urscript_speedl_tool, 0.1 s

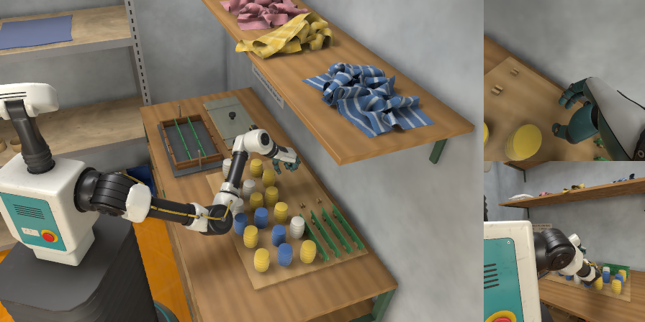R 168 1010 1125, 10 99 4, 95 -11 31, 34, tips 16 22 125, 24 72 125, 6 71 125, -10 40 66, -21 39 60. Base. Camera 1116, 0 65 76, 100 0 0

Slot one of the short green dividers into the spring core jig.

speedl(in_tool([-0.202, 0.120, 0.013, 0.06, -0.03, -0.03]), a=5)
rq_move(163)
set_thumb([0.000, 0.000, 0.000])
set_index([0.000, 0.000, 0.000])
set_middle([0.000, 0.000, 0.000])
set_ring([0.000, 0.000, 0.000])
set_little([0.000, 0.000, 0.000])
set_base([0.000, 0.000, 0.00])
